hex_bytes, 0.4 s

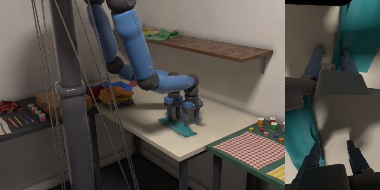R 221 736 1568, 0 100 0, 85 0 53, 58. L 139 751 1674, 0 100 0, -92 0 -40, 40. Base. Camera 766, -2 34 94, 100 5 0

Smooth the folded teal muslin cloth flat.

7DC80789780080080062280080080080080080093E800800800
